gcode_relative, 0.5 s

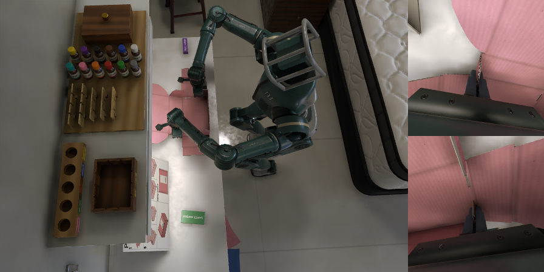R 416 -110 30, -9 0 -100, -1 -100 0, 2. L 537 111 44, 1 0 -100, -2 -100 0, 2. Base. Camera 459 689 1514, -3 -35 -93, -100 6 1

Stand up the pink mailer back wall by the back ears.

T1 G91 G1 X0.0 Y0.0 Z0.0 A0.0 B0.0 C0.0 S3.6
T2 G91 G1 X0.1 Y-0.2 Z0.3 A0.1 B0.6 C0.1 S14.5
